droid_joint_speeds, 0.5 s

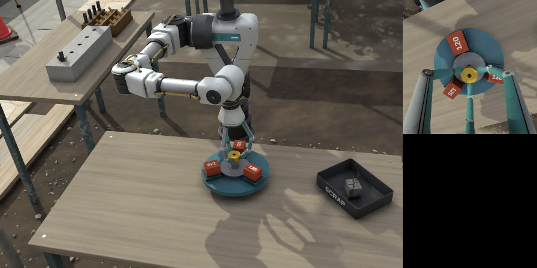R joints 99 12 -84 88 -89 95 -143, 502 101 110, 1 1 -100, 77 63 1, 34, tips 0 -24 199, 20 12 199, -19 12 199. Torso joints 248. Base. Camera 1722 388 1125, -77 -25 -59, -24 97 -9

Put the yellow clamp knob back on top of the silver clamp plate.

[-0.01, 0.00, -0.01, 0.01, -0.01, -0.01, 0.00, 0.89, 0.000, 0.000, 0.000, 0.000, 0.000, 0.000, 0.000, 0.000, 0.000, 0.000, 0.000, 0.000, 0.000]
